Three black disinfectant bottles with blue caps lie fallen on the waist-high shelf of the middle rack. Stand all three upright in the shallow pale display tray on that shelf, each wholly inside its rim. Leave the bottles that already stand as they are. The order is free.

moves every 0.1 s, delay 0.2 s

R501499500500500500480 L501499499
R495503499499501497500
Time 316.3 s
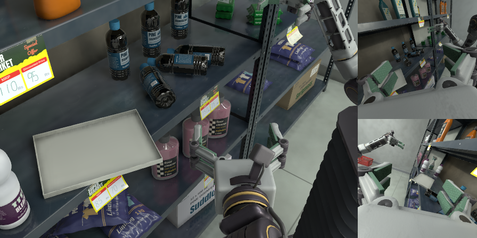C540 R569605492434507425425493566112e661679504 L523604363502507600600494498112e595662278

R486509499498503493500
R476515499497505489500
R468521500497506485500 L501498500
R464524499496507483500
R463526499496508482500
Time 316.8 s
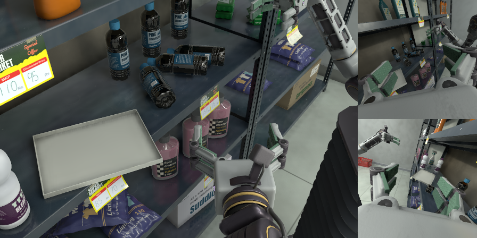C540 R562610492432513428428504569092e662677506 L523604363502507600600494498112e595662278

R463526499496509482500
R463526498496509483500
R464526498496509483500
R464527498496509483500
R465526498496510483500
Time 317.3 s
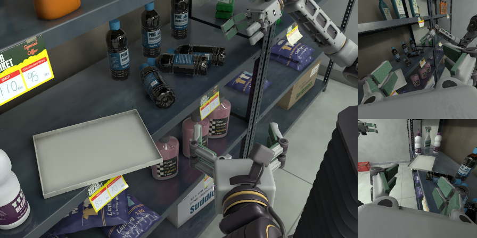C540 R542625491430530436444531577092e661669518 L523604363502508600600494498112e595662278

R465526497496511482500e479477523
R466525497496511483500
R467523497497511483500
R470521497497511484500
R473519498497511485500 L502499499
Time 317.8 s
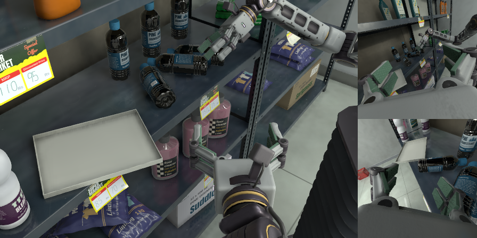C540 R523639489432548445470551581092e652657529 L523604363502508600600494498112e595662278

R475517498497511486500e469484508
R476515499498511486500e466491502
R479513498498511487500e465500495
R483510498498509489500e469504492
R488506498499506492500
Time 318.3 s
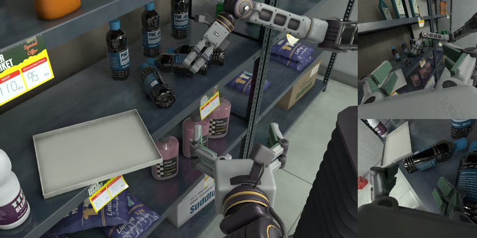C540 R508650488439564454501558581092e637647536 L523604363502508600600494498112e596662278

R495501499500503496500
R500499499
hold
hold
hold
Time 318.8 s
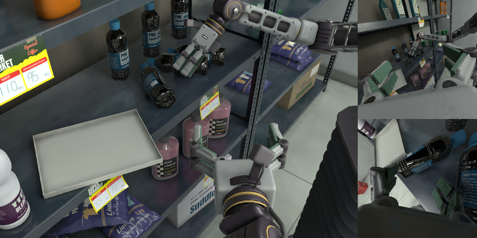C540 R503653487442570458513559580092e628648534 L523604363502508600600494498112e596662278

hold
R502497500
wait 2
R501498499
hold
R501499499500501500500
R497501500499503497500
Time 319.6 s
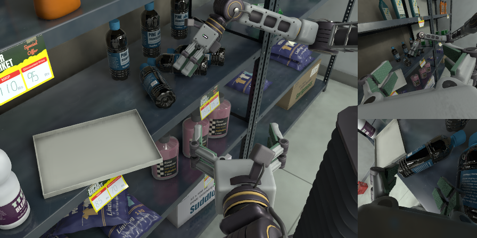C540 R504652487442570458513559580092e629648534 L523604363503508600600494498112e596662278

R491503500499506493500
R485503500498509490500
R482503500498511488500
R482501500499512486500
R484498500500512486500
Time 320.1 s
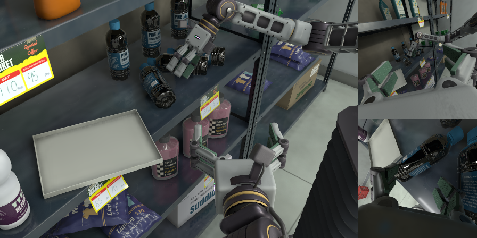C540 R499654487446575462527558577092e623648532 L523604363502508600600494498112e596662278

R485496500500512486500
R487496500500513485500
R488497500500513485500
R490497499500512486500
R491498498500512486500
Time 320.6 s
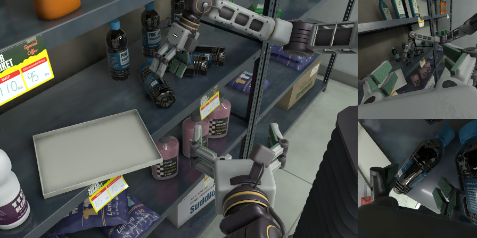C540 R490654487461588472558546567092e604644525 L523604363502508600600494498112e596662278

R492498498500512486500
R493499498500511486500
R495500499500510486500
R496502498500510487500
R497505498499509488500
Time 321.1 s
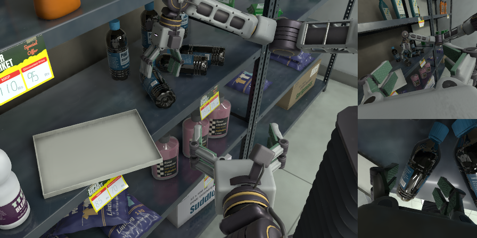C540 R485654486481596479581527552092e589638516 L523604363502507600600494498112e596662278

R497510498498507489500e484487488
R497513498497505491500e488489490
R498516499496503494500
R499518499495501496500
R500516500496500498500
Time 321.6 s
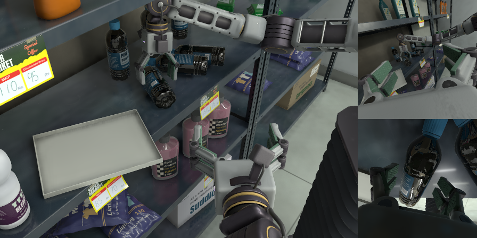C540 R482659485499597477591511541092e580632510 L523604363502507600600494498112e596662278

R500510500
R501505499499499501500
hold
hold
hold
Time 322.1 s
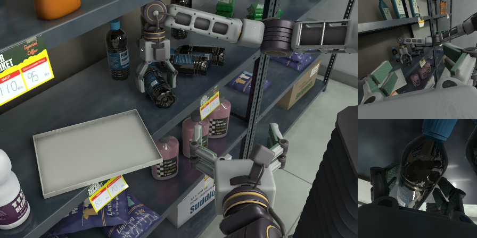C540 R482666485501596473591510541092e579634508 L523604363502507600600494498112e596662278

R501498500500501500463
hold
hold
hold
hold
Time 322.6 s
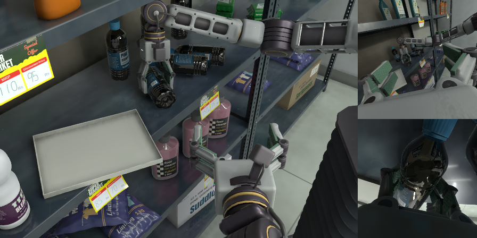C540 R481666485501596472591511540067e580634508 L523604363503507600600494498112e596662278

hold
R502497500
R504491500
R504483499500499500500
R501475496500498504500 L502498500
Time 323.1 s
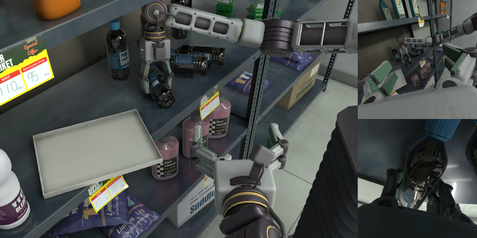C540 R482665485501596473591510540060e580634508 L523604363503507600600494498112e596662278

R497473492501496507500
R494478490501496508500
R494486491501496507500
R497493495
hold
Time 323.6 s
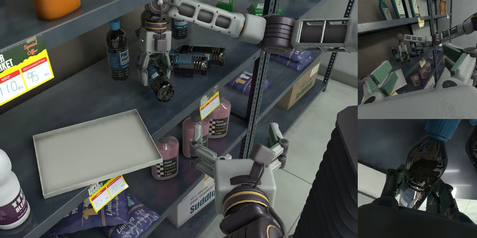C540 R480656481494596474588518545060e580632509 L523604363503507600600494498112e596662278

hold
hold
hold
hold
hold
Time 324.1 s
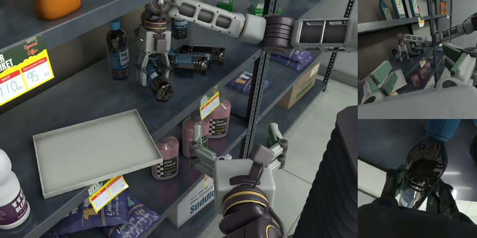C540 R479655481492596474587520546060e580632509 L523604363503508600600494498112e596662278

R502496500
hold
hold
hold
R496494494500497505500
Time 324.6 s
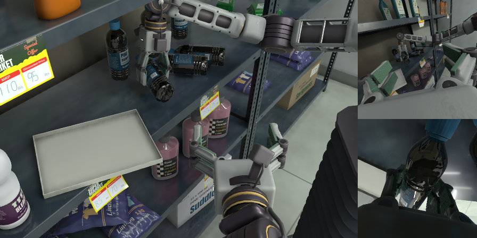C540 R480655481492596474587520546060e580632509 L523604363503507600600494498112e596662278

R490491488501495510500
R485489482502493514500
R482489480503491516500
R480488479504490517500
R480488478503491517500
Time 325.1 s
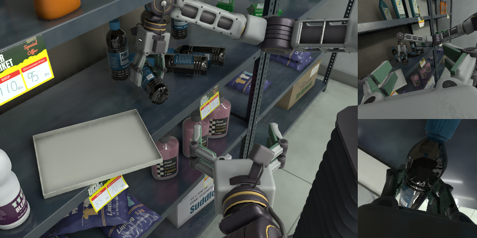C540 R474653475480595474579531553060e580633509 L523604363503508600600494498112e596662278

R479487477504491517500
R480487477504490517500
R480485477505490516500
R480485477505490516500
R480483476506490516500
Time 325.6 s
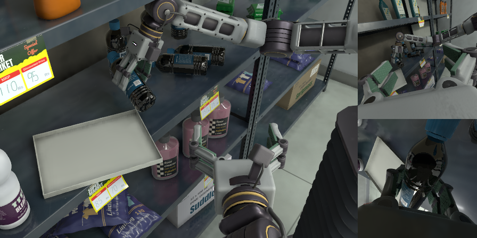C540 R463648463457587475556547568060e579634507 L523604363503507600600494498112e596662278

R481484476507491516500
R481483475507491516500
R482484476507490516500e492502486
R483484476508490516500
R483485476509491515500
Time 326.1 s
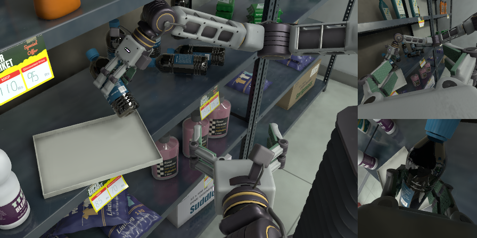C540 R452641450438575475529551581060e576634502 L523604363503507600600494498112e596662278

R482484476509491515500
R483485476509491515500
R484487476509491515500
R484488476509492515500
R484488477509492515500
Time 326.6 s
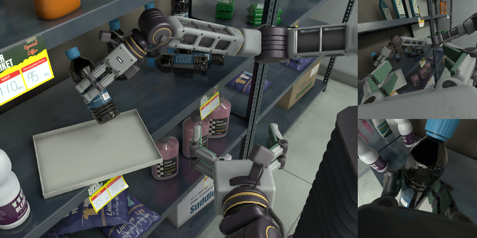C540 R442635437424560474501541591060e572634496 L523604362502507600600494498112e596662278

R484489476509491516500
R485491476509492516500
R485495476510492515500
R484498477510492515500
R484501477510493514500
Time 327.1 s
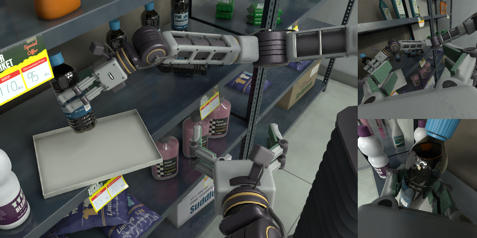C540 R433632424414542470478522595060e569633489 L523604362502507600600494498112e596662278

R485508479508494513500
R485515482507495511500
R488520488504497507500
R491520493502499504500
R495517498
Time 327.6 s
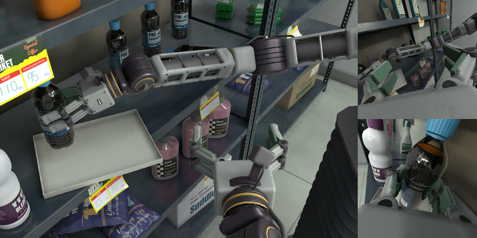C540 R424637412410527465464501593060e566633479 L523604362502507600600494498112e596662278

R498512501500500500500
R501505501
hold
hold
hold
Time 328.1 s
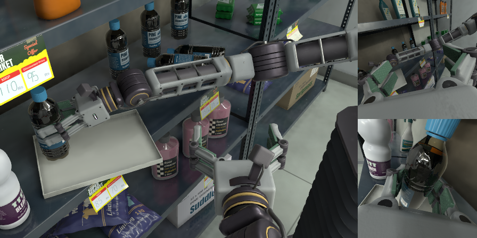C540 R421645411410526465463500593060e565635474 L523604362503507600600494498112e596662278

hold
hold
hold
hold
R503498501
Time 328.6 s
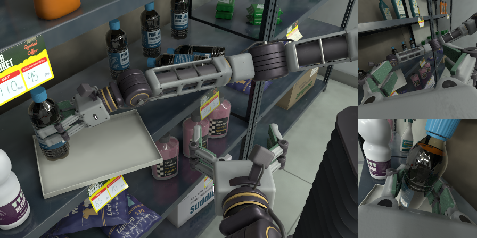C540 R421645411410526465463500593060e565635474 L523604362503507600600494498112e596662278

R503500501
R503502501
R503502501
R503502501
R503502501
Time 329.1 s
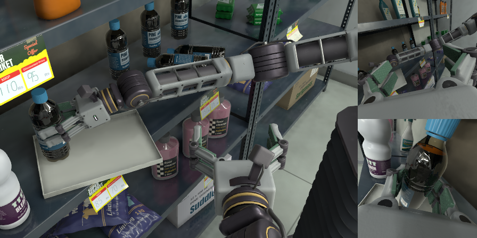C540 R421646411410526465463500593060e565635474 L523604362503507600600494498112e596662278

R503502501
R503501501
R502502501
R502504501
R502497501
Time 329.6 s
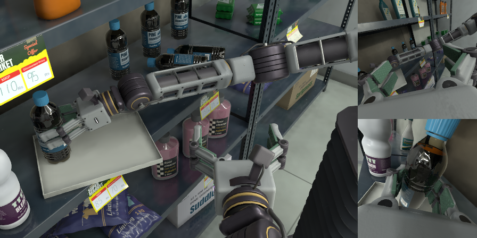C540 R421648411410526465463500593060e566636474 L523604362503507600600494498112e596662278

hold
hold
R503497501
hold
hold
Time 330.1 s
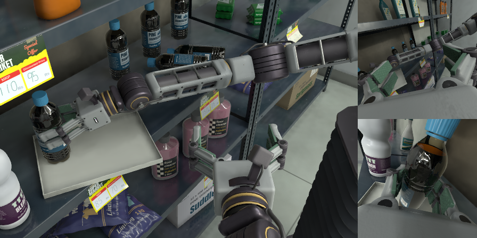C540 R421648411410526465463500593060e565636473 L523604362503507600600494498112e596662278

R503498500500500500532
hold
hold
hold
hold
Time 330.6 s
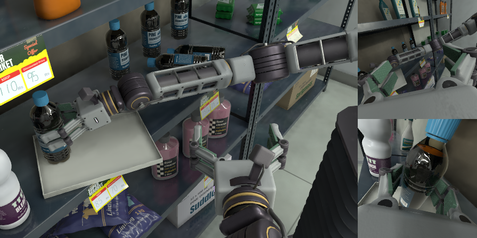C540 R421647411410526465463500593085e566636473 L523604362503507600600494498112e596662278

R502499501
R506498503
R517497506
R528496511
R536494514500500500500
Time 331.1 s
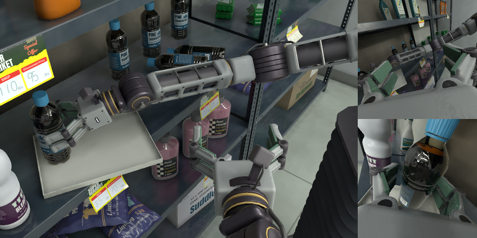C540 R422648411410526465464500593092e566636474 L523604362503507600600494498112e596662278

R539493516501500499500
R540493522502502496500
R540494530504504492500
R538496537505506489500e516495536
R536498542506508487500
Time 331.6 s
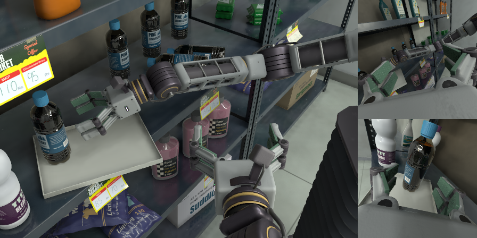C540 R441645421410530468466499594092e576647491 L523604362503507600600494498112e596662278

R533499545507509485500
R531500545508509484500
R528500544507509485500
R527501543507509485500
R526501544507509484500
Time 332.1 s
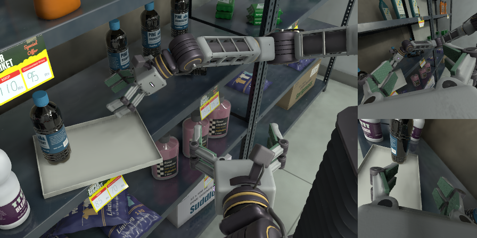C540 R458645443417554486479494598092e584643508 L523604363503507600600494498112e596662278

R525502543507509484500
R525502544508509484500
R525503544508510484500
R524503544507510484500
R524504543507510484500
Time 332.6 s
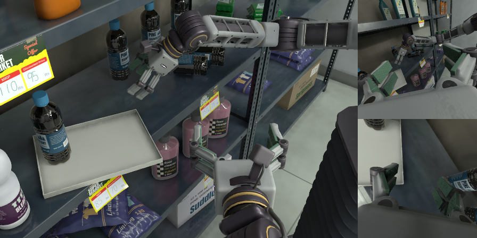C540 R470647466433574507492484598092e588636517 L523604363503507600600494498112e596662278

R523504542507509484500
R522504538506508485500
R518503533505507487500
R514503526504506490500
R509502515503504494500
